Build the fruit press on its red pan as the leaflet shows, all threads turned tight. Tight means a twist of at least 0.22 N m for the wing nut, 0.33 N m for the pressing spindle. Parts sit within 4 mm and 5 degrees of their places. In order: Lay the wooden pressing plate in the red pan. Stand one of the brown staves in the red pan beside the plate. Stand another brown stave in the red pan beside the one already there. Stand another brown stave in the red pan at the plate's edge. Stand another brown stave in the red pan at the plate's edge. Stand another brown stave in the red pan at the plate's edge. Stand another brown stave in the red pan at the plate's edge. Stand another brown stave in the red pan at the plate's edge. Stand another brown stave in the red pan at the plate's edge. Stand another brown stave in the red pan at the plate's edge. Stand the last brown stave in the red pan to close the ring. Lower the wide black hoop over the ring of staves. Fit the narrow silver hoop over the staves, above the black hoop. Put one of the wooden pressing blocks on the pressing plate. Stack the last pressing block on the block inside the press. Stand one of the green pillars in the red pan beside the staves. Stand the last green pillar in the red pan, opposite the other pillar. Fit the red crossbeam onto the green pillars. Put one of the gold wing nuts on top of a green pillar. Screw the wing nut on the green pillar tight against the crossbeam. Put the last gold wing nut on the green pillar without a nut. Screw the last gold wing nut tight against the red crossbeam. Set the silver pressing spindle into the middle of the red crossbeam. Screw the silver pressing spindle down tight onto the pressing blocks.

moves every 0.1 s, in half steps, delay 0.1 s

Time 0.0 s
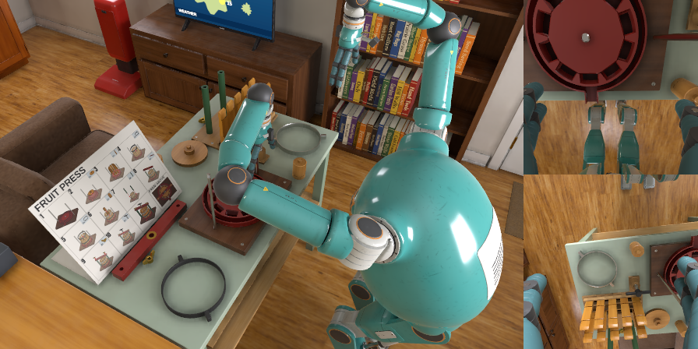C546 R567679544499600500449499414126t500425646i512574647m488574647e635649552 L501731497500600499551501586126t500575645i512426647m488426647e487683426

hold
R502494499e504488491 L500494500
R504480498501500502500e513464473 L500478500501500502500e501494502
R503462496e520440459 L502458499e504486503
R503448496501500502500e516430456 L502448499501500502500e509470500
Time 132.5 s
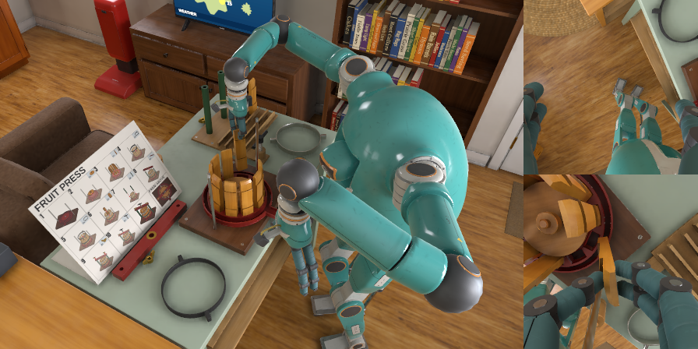C546 R484729525500600497456503590005t500487645i512509646m488511646e518673595 L519689379500600501451500587126t500575645i512426647m488426647e581655346

R519492474500424504500
R518492473501426503500
R518490473501424503500e487496485
R519490474500424504500
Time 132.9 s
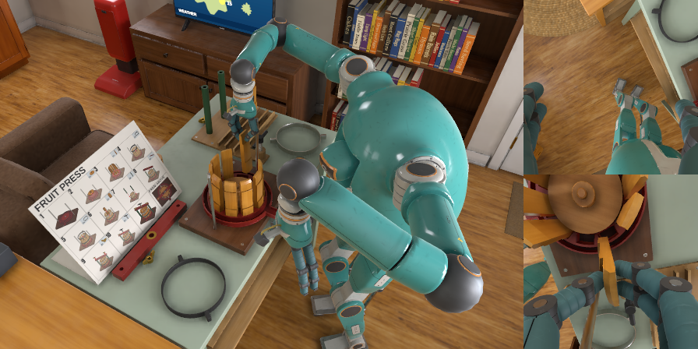C546 R488727520499600497418501558005t500487645i512509646m488511646e515674592 L519689379500600500451500587126t500575645i512426647m488426647e582655346

R519492474500424504500
R519494474501424503500
R518492473501424503500
R518494473501426503500
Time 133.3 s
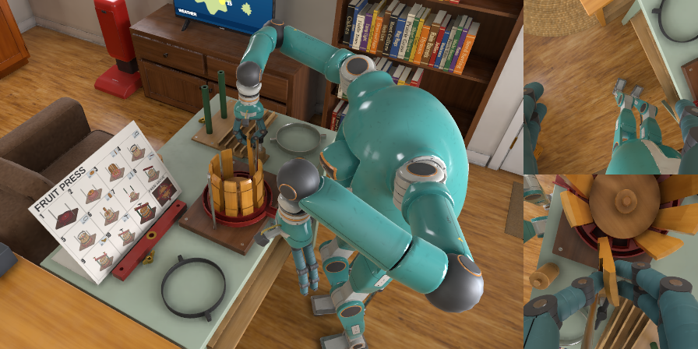C546 R493725514498600497400498496005t500487645i512509646m488511646e512674589 L519689379500600501451500587126t500575645i512426647m488426647e582655346

R518496473502426505500
R517500475502430505500e486500482
R512510486501444503500
R504518495502460501500
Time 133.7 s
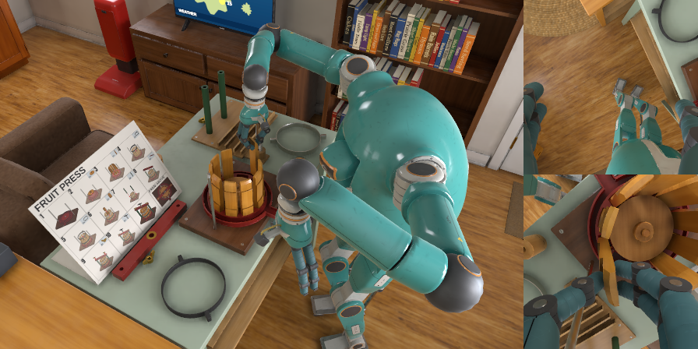C546 R496725508496600497417495444005t500487645i512509646m488511646e509675584 L519689379500600500451500587126t500575645i512426647m488426647e582655346

R500514500500480500500
R500504500
hold
hold
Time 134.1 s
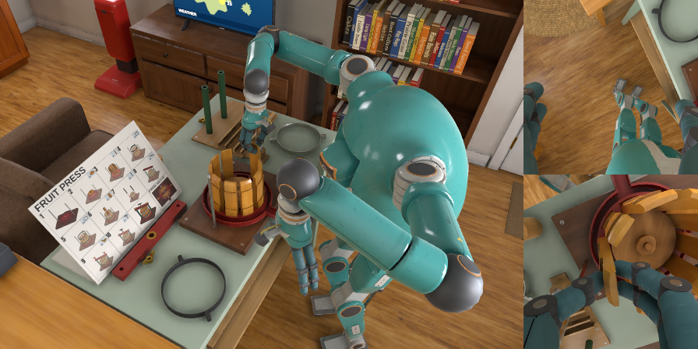C546 R497727507497600496429495430005t500487645i512509646m488511646e508677584 L519689379500600500451500587126t500575645i512426647m488426647e582655346

R497502501501506503500
R495508502500510504500
R496514500498508504500
R497520501
